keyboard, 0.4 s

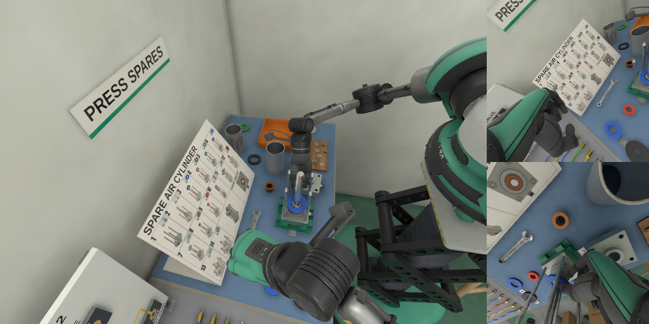R 111 642 425, -5 30 -95, 1 95 30, 0, tips 16 39 125, 16 57 125, 7 44 66, -10 42 59, -21 41 53. L -13 464 153, 0 100 0, 77 1 -64, 12, tips 18 -28 106, 17 -66 108, 6 -44 74, -10 -41 66, -22 -39 60. Base. Camera 729, -7 74 67, 100 10 0

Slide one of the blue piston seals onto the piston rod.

R> f1 w6 little 0 0 1
